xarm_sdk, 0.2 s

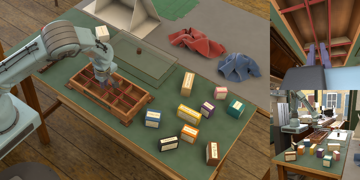R 459 -218 70, 0 0 -100, 100 -1 0, 13. Base. Camera -273 -897 1219, 53 37 -76, 60 -80 3
arm.set_servo_cartesian([458.6, -217.9, 69.8, 180.0, 0.1, 89.2])
arm.set_gripper_position(153)
base.move(0.0, 0.0, 0.0)

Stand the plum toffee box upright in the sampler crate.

arm.set_servo_cartesian([462.9, -196.8, 94.4, 180.0, 0.0, 88.7])
